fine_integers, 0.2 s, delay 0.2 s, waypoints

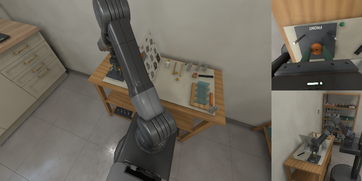R 480 404 75, 0 0 -100, 100 -2 0, 41. Base. Camera -101 28 728, 53 20 -82, 35 -94 0
47986,40448,7548,-22463,-21962,-13,4056,0,0,0

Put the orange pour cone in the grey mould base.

48071,40414,6518,-22462,-21961,-21,3065,-12,-30,7
